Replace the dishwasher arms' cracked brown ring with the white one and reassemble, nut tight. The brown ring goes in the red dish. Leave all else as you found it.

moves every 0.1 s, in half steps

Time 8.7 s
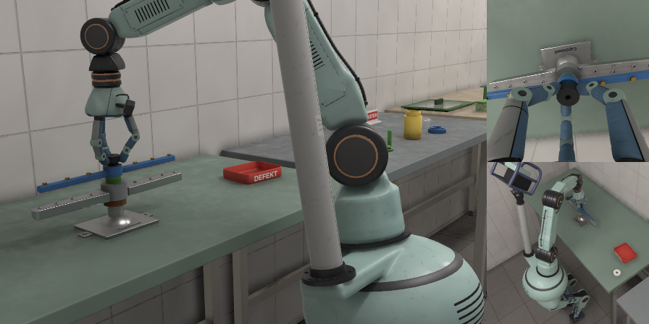C513 R430564555500600500403500474027t500479646i516514645m478507646e512476544

R499498503500392500500t500519490i483481487m527493486
R499498503501388502500t500521489i483478486m531494484
R498498501503388501500i483477486m531494484
R499498498502390499500i480480485
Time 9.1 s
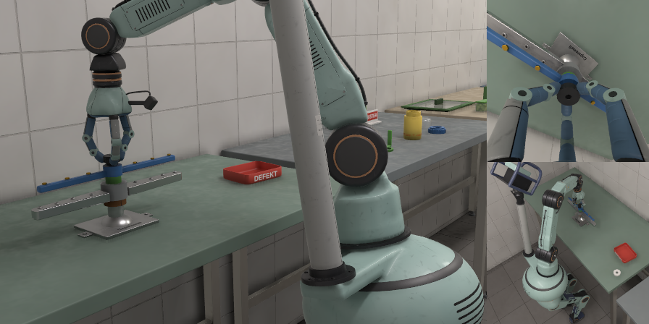C513 R430564556500600500452500412026t500480646i518512646m481510646e512476544

R501498497502390499500i478481485m527490485
R502500499500390500500
R502500499500390500500
R502498499502388499500
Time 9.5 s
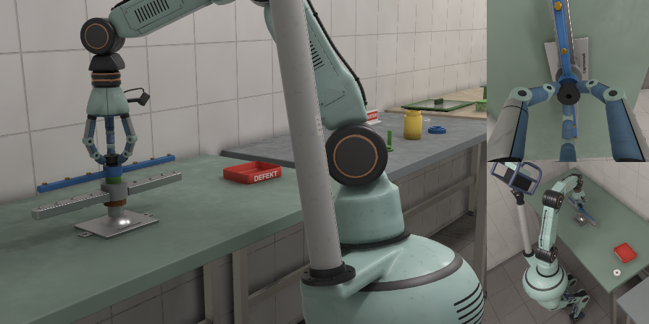C513 R429564556500600500532500405026t500480646i520511646m482511646e512476544

R502498499502390499500
R503500501502394499500
R503498501500412500500
R503498501500438500500
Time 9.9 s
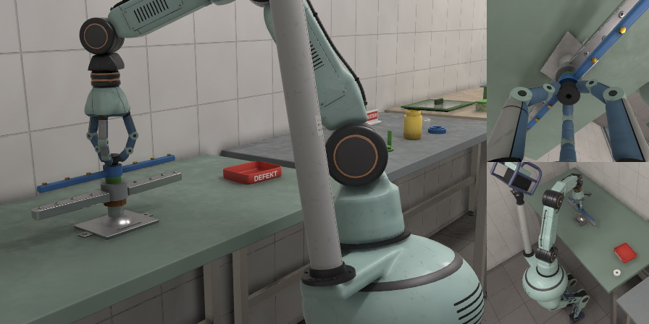C513 R429564555500600500588500453026t500480646i520511646m482510646e512476544

R503500501500466500500
hold
hold
R503498501500502500500t500516492i481487489m519492490
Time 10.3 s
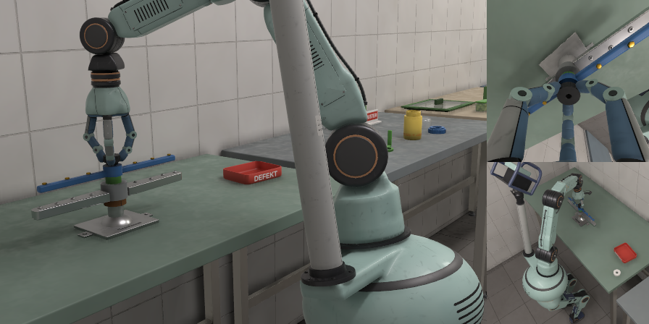C513 R429564555500600500594500467026t500480646i520511646m482511646e512476544

R503498501500506500500t500506498i493495497m507497497
R503500501500516500500t500499500i501500500m499500500
R501500502500530500500t500497500i502502500m497502500
R501500502500564500500t500496500i504503500m496503500
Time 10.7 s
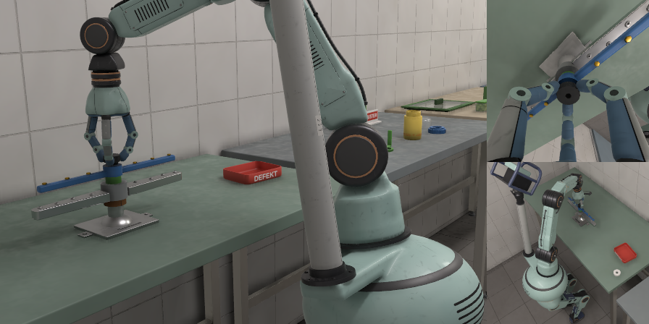C513 R430564555500600500590500456031t500477647i522511646m480511646e512476544

R501500502500596500500t500493499i506505500m494504500
R500500500498610501500t500493499i504503500m493503500
R500500500498612501500t500496500m496502500
R500500500500612500500
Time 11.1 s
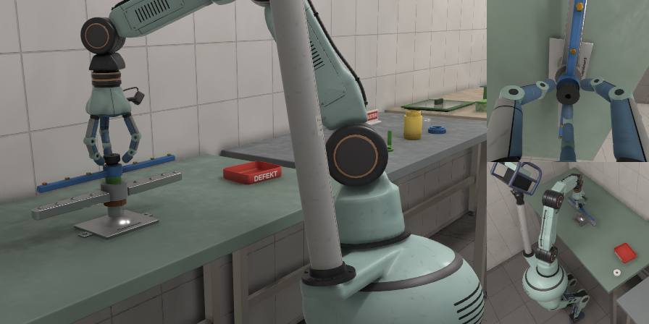C513 R430564555500600500534500406044t500470646i526515646m474515646e512476544

R500500500500612500500
R500500500498612501500
R500500500498612501500
R500500500498612501500
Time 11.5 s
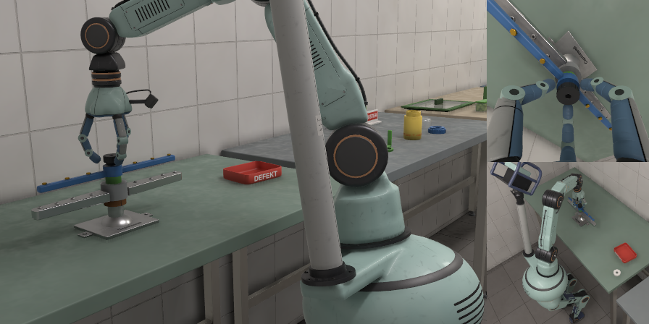C513 R430564556500600500454500411044t500470646i526515646m474515646e512476544

R500500500498612501500
R500500500498612501500
R500500500497612499500
R500500500497612499500
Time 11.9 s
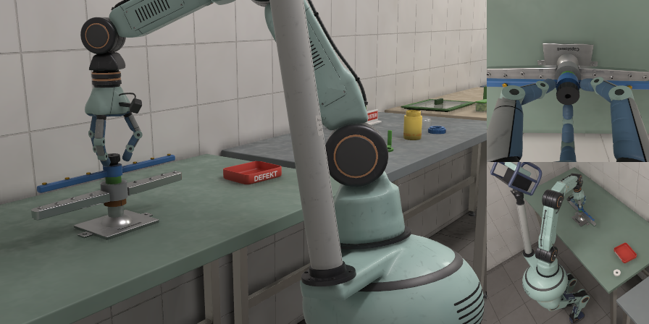C513 R430564555500600500403500475044t500470646i526515646m474515646e512476544

R500500500500612500500
R500500500500612500500
R502500499498612501500
R500500500498612501500
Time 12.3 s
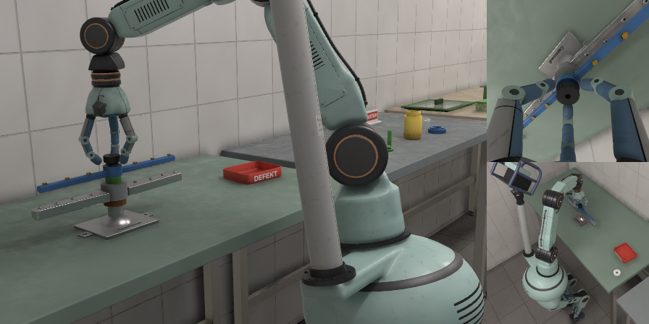C513 R430564555500600500417500555044t500470646i526515646m474515646e512476544

R500500500498612501500
R500500500498612501500
R500500500500612500500
R500500500500612500500
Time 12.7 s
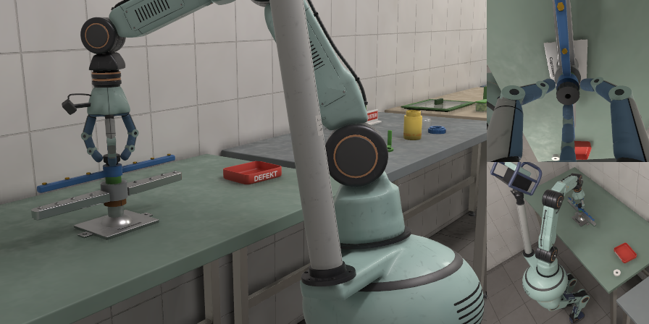C513 R430564555500600500485500599044t500470646i526515646m474515646e512476544

R500500500498612501500
R500500500498612501500
R500500500500612500500
R500500500500612500500
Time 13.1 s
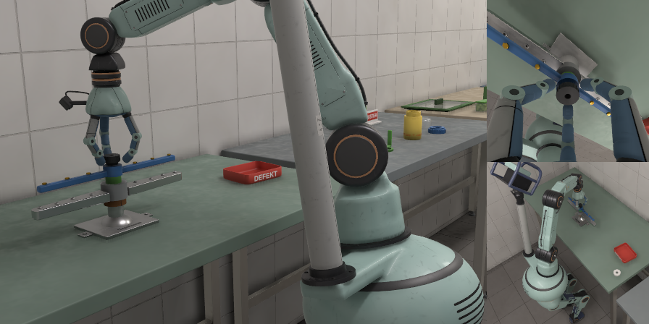C513 R430564555500600500563500578044t500470646i526515646m474515646e512476544

R500500500498610501500
R500500500498598501500
R500500500500578500500
R500500500500546500500
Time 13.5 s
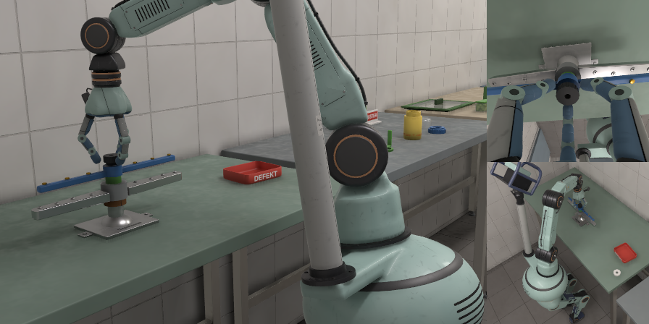C513 R430564555500600500599500517044t500470646i526515646m474515646e512476544

R500500500500516500500
hold
hold
R500500500500498500500t500505500i496498500m503498500
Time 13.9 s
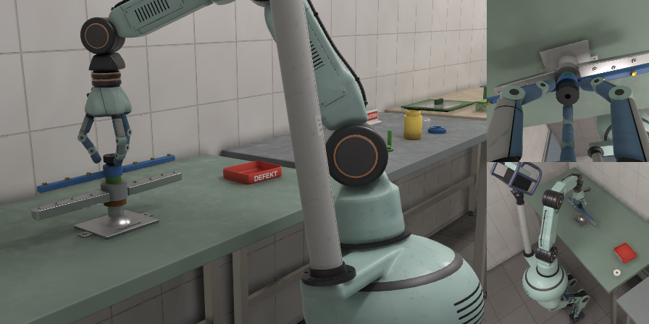C513 R430564555500600500600500510044t500470646i526515646m474515646e512476544

R500500500500496500500
R500500500500496500500t500505500
R500500500500494500500t500505500i496498500m503498500
R500500500500488500500t500505500m503498500
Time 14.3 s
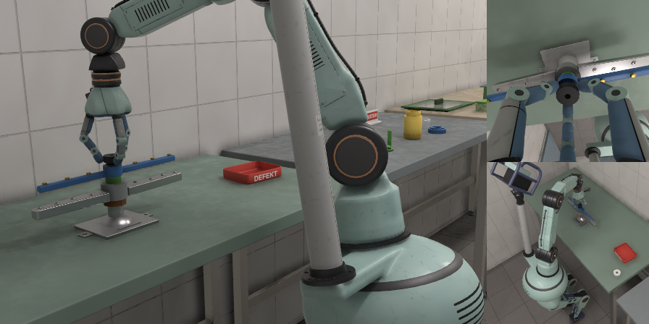C513 R430564555500600500599500514034t500476647i522512646m477513646e512476544

R500500500500478500500t500505500i496498500m503498500
R502500499500444500500t500499500i496498501m503498501
R502500499502408499500i496498500m503498500
R502500499502392499500i501500500m504498500
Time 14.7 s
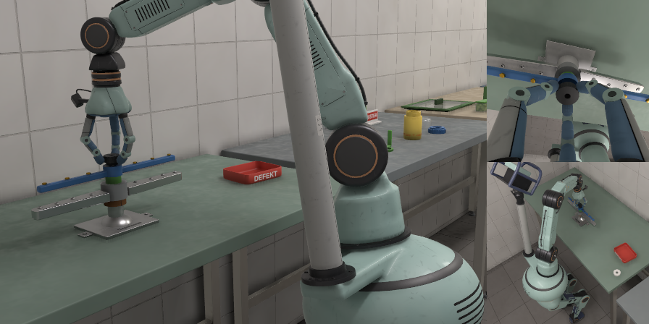C513 R430564555500600500581500559031t500475647i519512647m479511647e512476544

R500500500500388500500t500506498i496497498m504499498
R500500500500386500500t500512496i490492495m509496496
R500500500502388499500t500516494i483487491m514493493
R500500500502388499500i483487490m515492492
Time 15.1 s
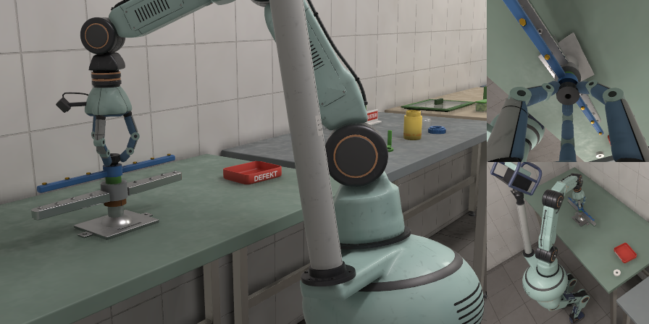C513 R430564555500600500510500600028t500478646i518512647m481510646e512476544

R500500500500388500500
R500498500500388500500
R500498500502386499500
R500500500502388499500i484487491
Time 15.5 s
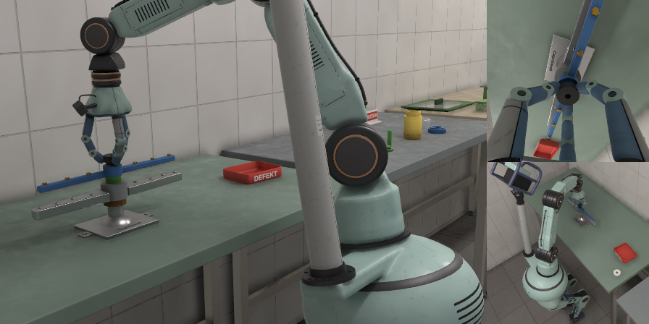C513 R430564555500600500433500574027t500478647i518512646m481510646e512476544

R500498500502388499500
R500498500500388500500
R500500500500388500500
R502498499502388499500
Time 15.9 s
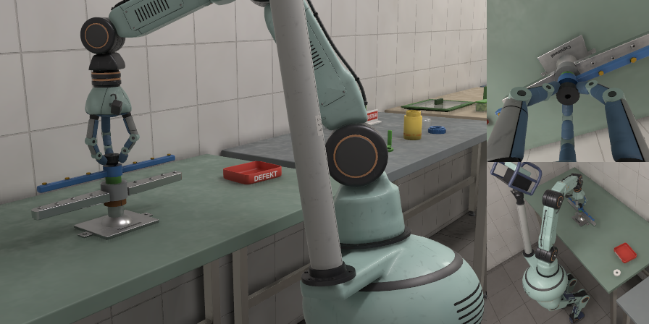C513 R430564555500600500400500500027t500478646i518512646m481510646e512476544

R502498499503386501500
R500500500500388500500
R500498500502388499500i485486491m515493493
R500498500502388499500
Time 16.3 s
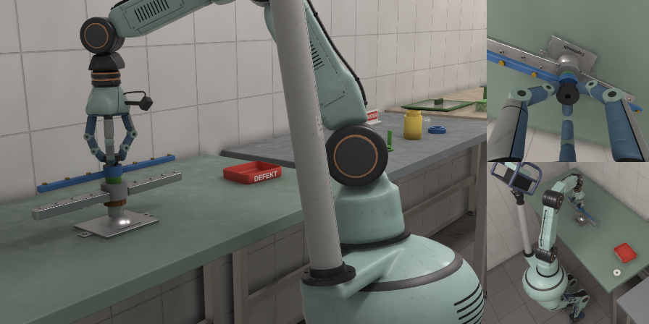C513 R430564555500600500433500426027t500478647i518512646m481510646e512476544

R502498499500386500500
R500500500500388500500
R500500500503388501500
R502498499503388501500
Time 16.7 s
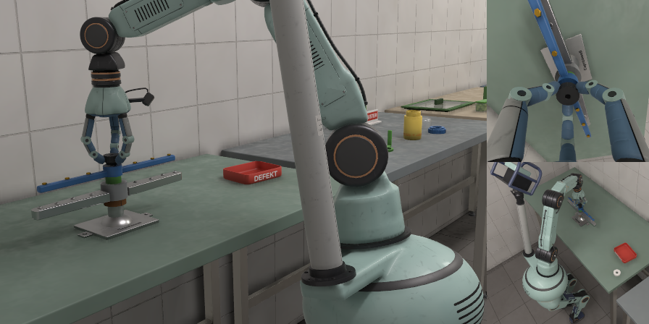C513 R430564555500600500510500401027t500478647i518512646m481510646e512476544

R500498500500388500500
R500500500500388500500
R500498500502390499500
R500498500502400499500
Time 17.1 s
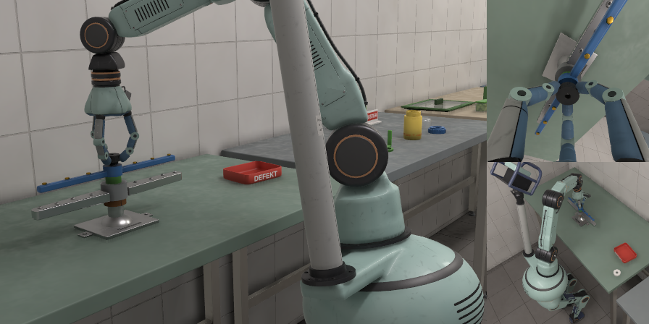C513 R430564555500600500580500440027t500478647i518512646m481510646e512476544

R500500500500416500500
R501498502501452502500
R501498502500482500500t500509496i491488494m510497496
Rt500510496i490488494
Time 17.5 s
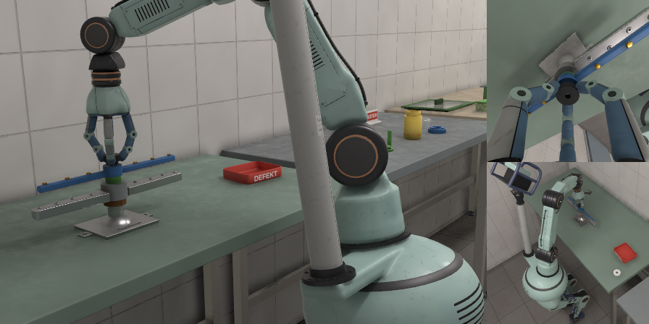C513 R430564555500600500594500467028t500478647i519511646m481511646e512476544

hold
R500500500t500508497i492492496m508497497
R500500500501502502500t500503499i497497499m503499499
R500500500500506500500t500499500i501500500m499500500
R501500502500516500500t500497500i503501500m497501500
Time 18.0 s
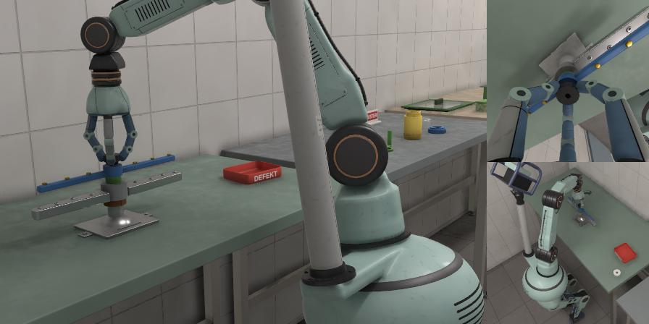C513 R430564555500600500594500465030t500477647i520512647m480511646e512476544

R501500502500530500500t500495500i504502500m495502500
R500500500500562500500t500493500i507504500m493504500
R500500500498594501500t500495500i505503500
R500500500498608501500m498502500
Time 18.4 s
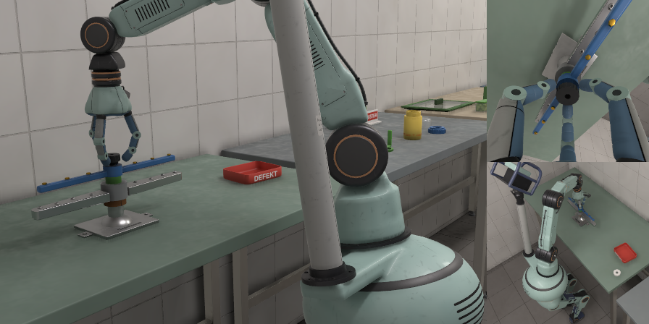C513 R430564556500600500569500428043t500470647i525515647m474515646e512476544

R500500500498610501500
R499500498498612501500
R500500500498612501500
R500500500499610498500
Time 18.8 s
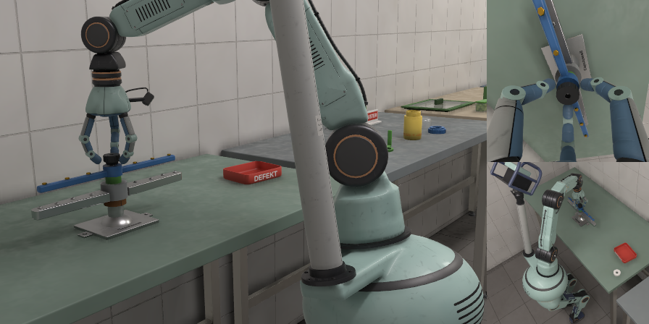C513 R430564555499600500493500400044t500470647i526515647m474515646e513475544

R500500500499612498500
R500500500498612501500
R500500500498612501500
R500500500498610501500
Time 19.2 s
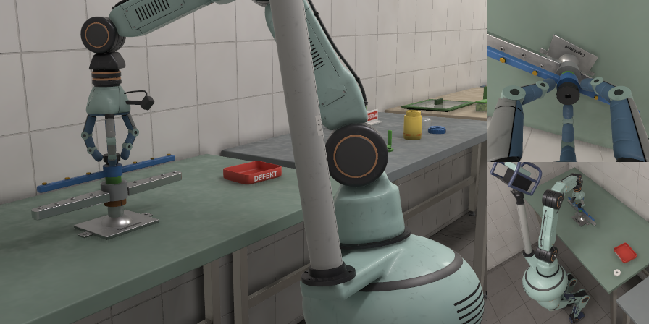C513 R430564555500600500422500438044t500470647i526515647m474515646e512476544

R500500500498612501500
R500500500500612500500
R500500500500612500500
R500500500498610501500
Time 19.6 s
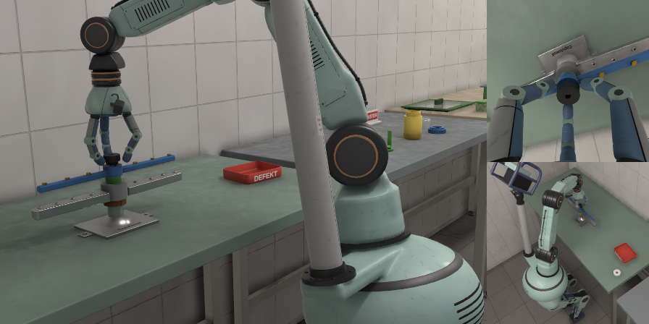C513 R430564555500600501401500517044t500470647i526515647m474515646e512476544

R500500500498612501500
R500500500498612501500
R500500500498612501500
R500500500498612501500
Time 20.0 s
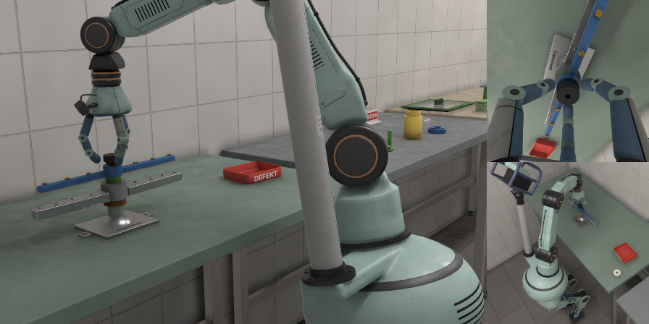C513 R430564555500600500446500584044t500470647i526515647m474515646e512476544

R500500500498612501500
R500500500498612501500
R500500500500612500500
R500500500500612500500
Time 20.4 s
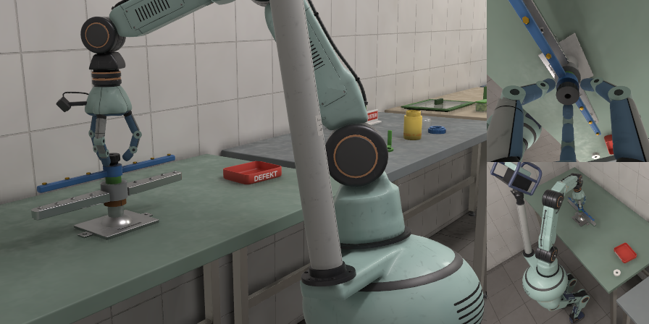C513 R430564555500600500527500596044t500470647i526515647m474515646e512476544

R500500500498610501500
R500500500498612501500
R500500500498610501500
R500500500500598500500
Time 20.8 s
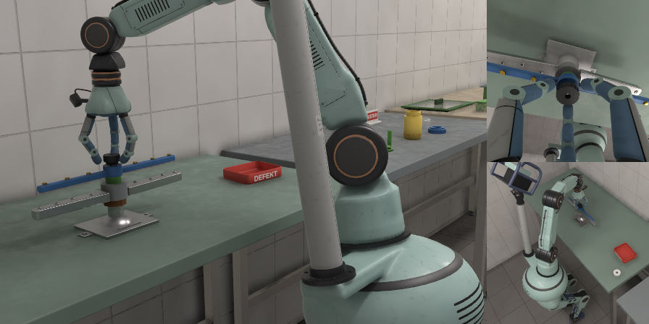C513 R430564555500600500589500546044t500470647i526515647m474515646e512476544

R502500499500580500500
R500500500500546500500
R500500500500516500500
hold
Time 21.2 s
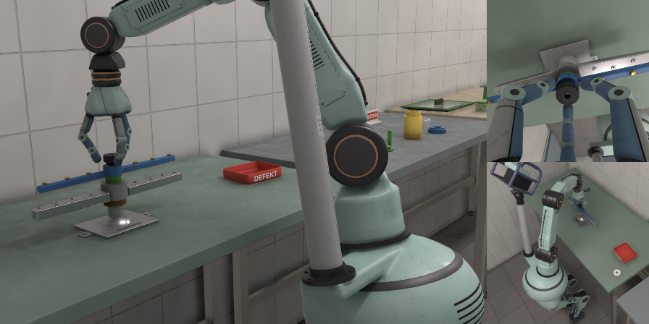C513 R430564555500600500600500509044t500470647i526515647m474515646e512476544

hold
R500500500500498500500t500506500i495497500m504498501
R500500500500496500500
R500500500500494500500t500506500i495497500m504497500
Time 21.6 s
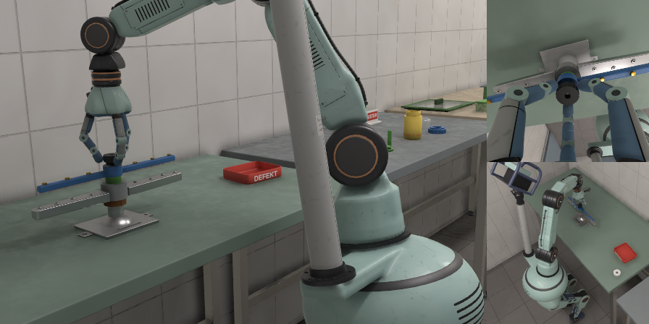C513 R430564555500600500599500511036t500475647i523513647m477514647e512476544

R500500500500494500500t500506500i495497500m505497500
R500500500500490500500t500506500i495497500m505497500
R500500500500478500500t500501500i495497500m505497500
R500500500500444500500t500503499i498499499m502499499
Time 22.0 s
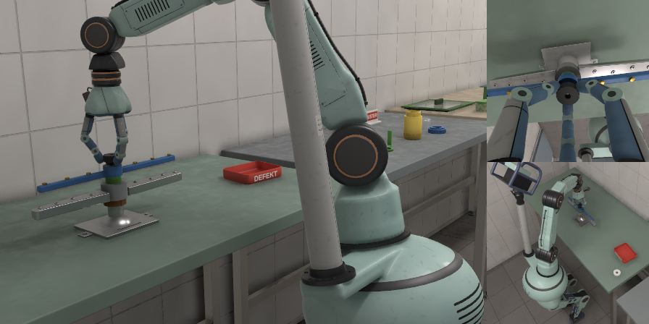C513 R430564555500600500597500525030t500477648i519512648m480511648e512476544

R500500500500408500500t500508497i492495496m508496496
R500500500502390499500t500513495i487491493m514493493
R500498500502388499500t500516493i483488490m518491491
R502498499502388499500
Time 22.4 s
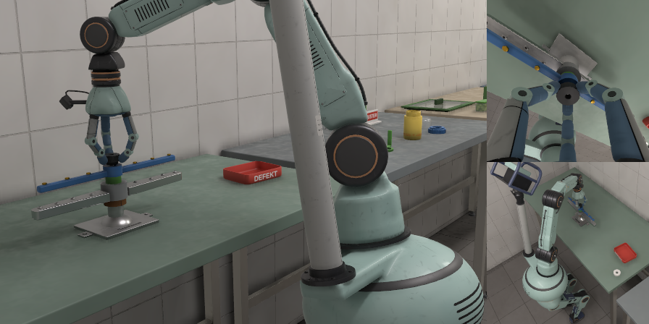C513 R430564555500600500549500587027t500479647i518512647m481511647e512476544

R501498502500388500500
R501498502500390500500
R501498502502388499500
R500496500502388499500
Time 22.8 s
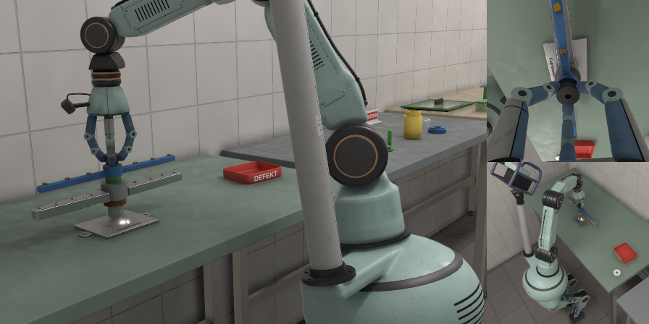C513 R430564555500600500468500595027t500479647i519512647m481511647e512476544

R500496500502388499500
R501496502500388500500
R500496500500388500500
R500496500502388499500
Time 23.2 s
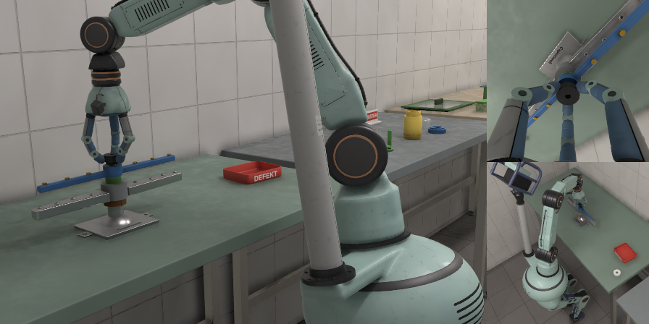C513 R430564555500600500409500541027t500479647i518512647m481511647e512476544

R500496500503388501500
R500496500500388500500
R500496500500388500500i484488491
R500496500502388499500
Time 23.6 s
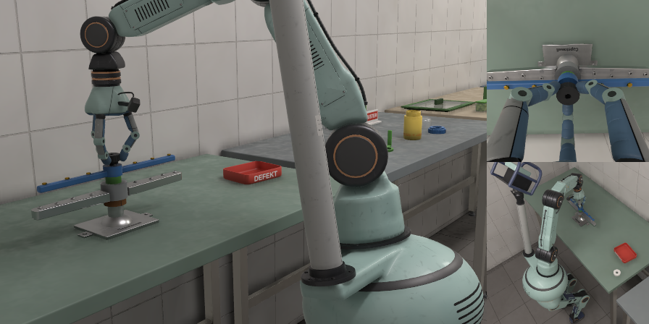C513 R430564555500600500409500459027t500479647i519511647m481511647e512476544

R502496499503388501500
R500496500502388499500
R500496500502386499500
R500496500500388500500
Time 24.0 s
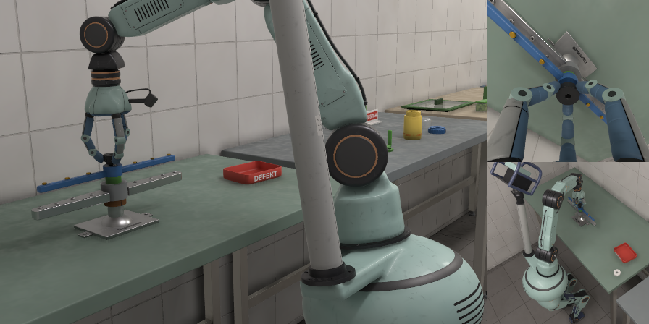C513 R430564555500600500470500405027t500479647i519511647m481511647e512476544

R502494499500390500500
R502494499502388499500
R502494499503386501500i485487491m517492491
R502494499500388500500
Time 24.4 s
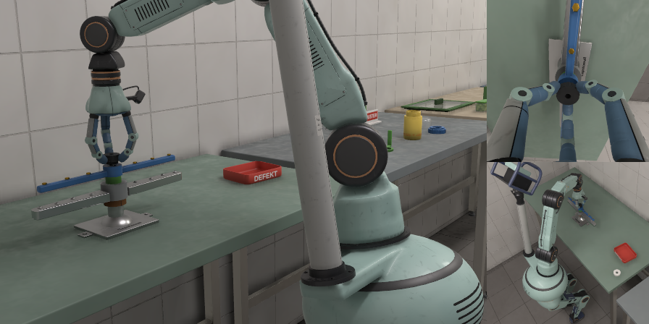C513 R430564555500600500550500413027t500478647i519511647m481511647e512476544

R502494499500390500500
R501494502500400500500
R503494501501416502500
R502494499500452500500
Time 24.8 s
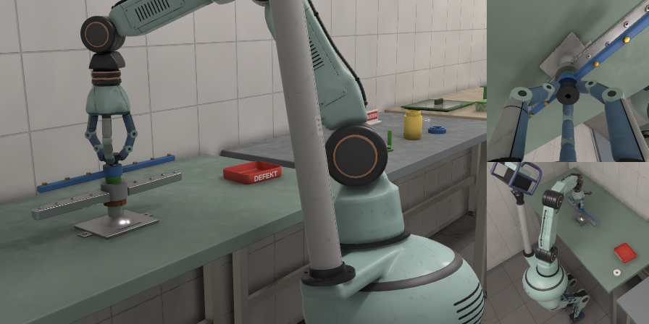C513 R430564555500600500593500463027t500478647i519511647m481511647e512476544

R502494499502482499500
hold
hold
R501494502498504501500t500511495i488491494m513494494
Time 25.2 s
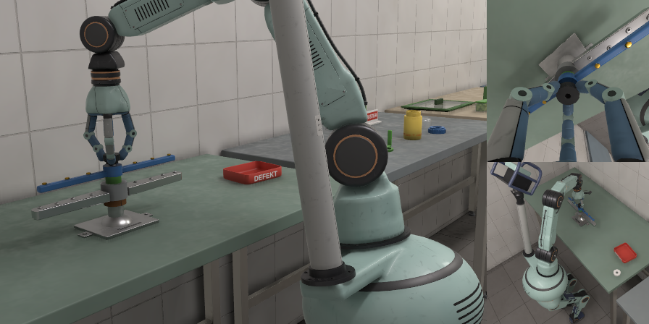C513 R430564555500600500594500466027t500478647i519511647m482511647e512476544

R501494502498506501500t500504498i496497498m504498498
R503494501500514500500t500499500i501501500m499500500
R503494501500528500500t500497500i503502500m497501500
R500496500500562500500t500495500i504503500m496502500
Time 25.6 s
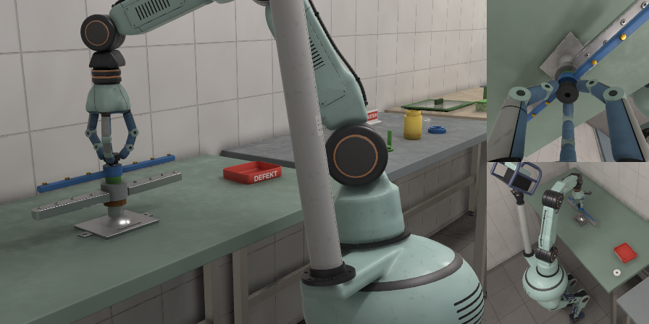C513 R430563555500600500587500451033t500475647i521512647m479513647e513475544

R500500500500594500500t500492499i506504499m493504499
R500502500498610501500t500494499m493503499
R500502500498612501500t500497500i503502500m496502500
R500502500498612501500m499500500
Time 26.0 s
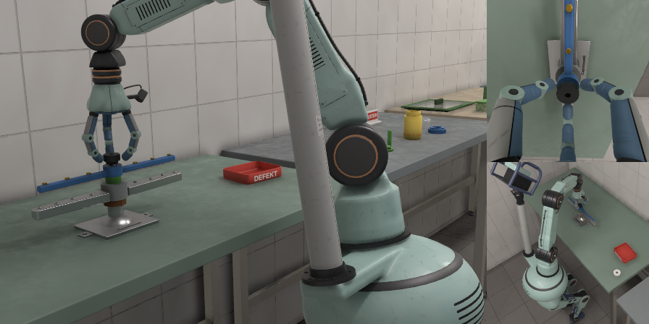C513 R430563556499600500525500403045t500469647i526515646m473516646e513475544

R500502500499610498500t500501500
R500500500499612498500
R500500500498614501500
R500500500498612501500
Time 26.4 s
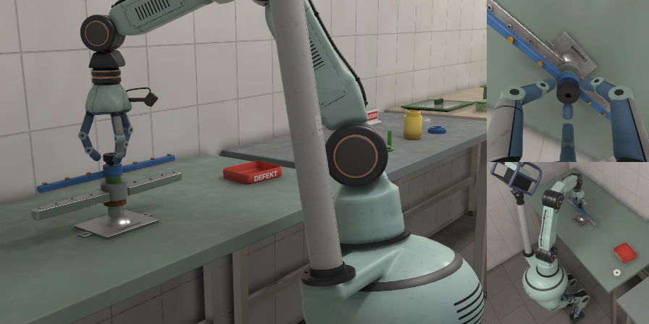C513 R430563555500600500445500417045t500470647i526515647m473515646e513475544

R500500500498612501500
R500502500500612500500
R500502500500612500500
R500500500498614501500
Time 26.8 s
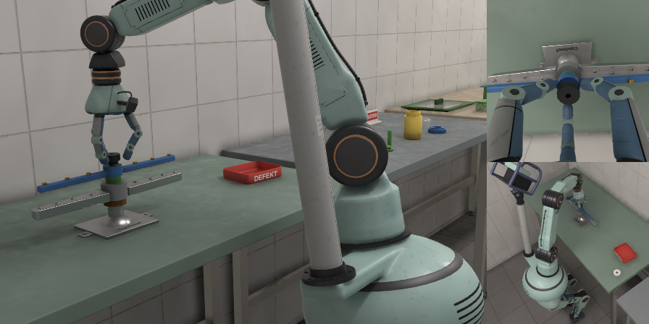C513 R430563555500600501401500485045t500470647i526515647m473515646e512476544

R500500500498612501500
R500500500498612501500
R500500500498610501500
R500500500498612501500
